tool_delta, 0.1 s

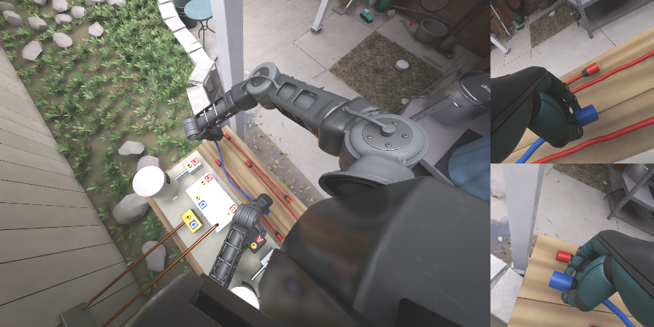R -172 805 411, -22 98 2, 88 19 44, 18, tips 15 31 124, 23 64 125, 6 62 125, -10 43 55. L 86 809 45, -2 99 -13, -69 -10 -71, 15, tips 15 -32 123, 25 -65 125, 7 -59 124, -10 -42 56. Base. Camera 900, 0 95 31, 100 0 0

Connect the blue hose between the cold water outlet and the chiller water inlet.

R495492477506488514485t503522492i499490497m500488495r500500500 L491537481496486494485t503470487i497516495m499514493r500500500 B500500500
